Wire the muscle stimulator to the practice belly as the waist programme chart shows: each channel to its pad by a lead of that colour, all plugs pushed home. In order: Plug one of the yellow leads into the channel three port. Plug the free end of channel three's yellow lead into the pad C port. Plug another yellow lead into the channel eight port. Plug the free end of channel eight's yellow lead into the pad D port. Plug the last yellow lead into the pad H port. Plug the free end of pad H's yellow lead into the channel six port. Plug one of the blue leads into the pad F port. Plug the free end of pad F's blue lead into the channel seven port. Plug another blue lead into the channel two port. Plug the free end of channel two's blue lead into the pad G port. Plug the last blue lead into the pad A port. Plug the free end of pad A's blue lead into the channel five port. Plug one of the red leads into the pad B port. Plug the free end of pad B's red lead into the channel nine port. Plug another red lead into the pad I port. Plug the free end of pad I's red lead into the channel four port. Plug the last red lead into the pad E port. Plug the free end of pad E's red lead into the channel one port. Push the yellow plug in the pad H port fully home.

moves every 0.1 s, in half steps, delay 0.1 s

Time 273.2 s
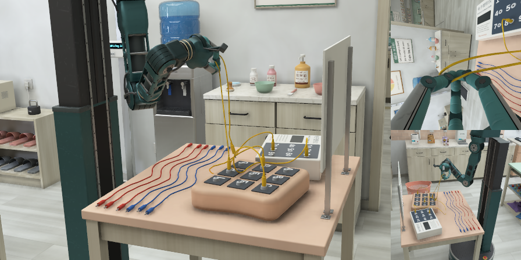C514 R513551644549544575446583487000t500494653i507504654m493504653e454574652

hold
hold
hold
hold
hold
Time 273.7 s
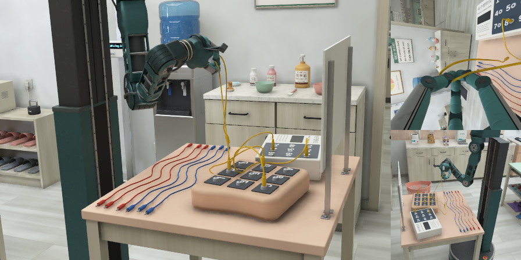C514 R513551644549544575446583487000t500494653i507504654m493504653e454574652

hold
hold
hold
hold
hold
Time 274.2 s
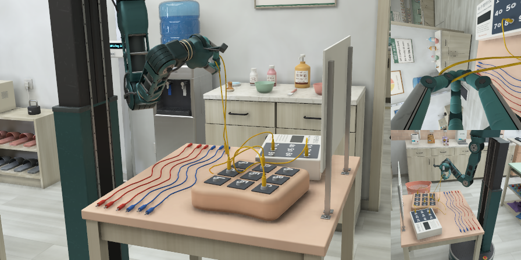C514 R513551644549544575446583487000t500494653i507504654m493504653e454574652

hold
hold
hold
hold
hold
